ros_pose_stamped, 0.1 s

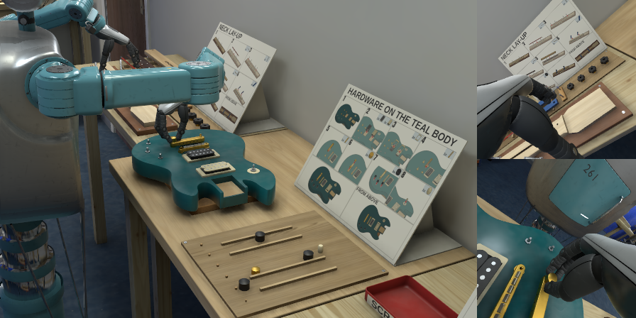R 422 -49 944, 1 -1 -100, -95 30 -2, 10, tips 13 35 125, 24 60 126, 7 61 125. L 420 318 1048, 0 0 -100, -100 0 0, 96, tips 15 12 123, 21 -106 124, 4 -106 125. Base. Camera -293 -1509 1612, 49 77 -41, 85 -53 1
right_pose: {position: {x: 0.4223, y: -0.0493, z: 0.9437}, orientation: {x: -0.592, y: 0.806, z: -0.009, w: 0.001}}
right_gripper: {position: 0.0103}
right_thumb: {thumb_x: 0.0134, thumb_y: 0.0351, thumb_z: 0.1245}
right_index: {index_x: 0.0244, index_y: 0.0596, index_z: 0.1256}
right_middle: {middle_x: 0.0065, middle_y: 0.0612, middle_z: 0.1251}
left_pose: {position: {x: 0.4204, y: 0.3183, z: 1.0481}, orientation: {x: -0.707, y: 0.708, z: -0.002, w: 0.000}}
left_gripper: {position: 0.0960}
left_thumb: {thumb_x: 0.0152, thumb_y: 0.0120, thumb_z: 0.1231}
left_index: {index_x: 0.0212, index_y: -0.1057, index_z: 0.1242}
left_middle: {middle_x: 0.0041, middle_y: -0.1062, middle_z: 0.1253}
base: {forward: 0.0000, left: 0.0000, turn_left: 0.000}

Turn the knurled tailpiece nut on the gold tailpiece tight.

right_pose: {position: {x: 0.4222, y: -0.0492, z: 0.9427}, orientation: {x: -0.404, y: 0.915, z: -0.005, w: -0.002}}
right_gripper: {position: 0.0000}
right_thumb: {thumb_x: 0.0167, thumb_y: 0.0455, thumb_z: 0.1211}
right_index: {index_x: 0.0223, index_y: 0.0531, index_z: 0.1240}
right_middle: {middle_x: 0.0057, middle_y: 0.0559, middle_z: 0.1233}
left_pose: {position: {x: 0.4203, y: 0.3183, z: 1.0485}, orientation: {x: -0.707, y: 0.707, z: -0.002, w: 0.001}}
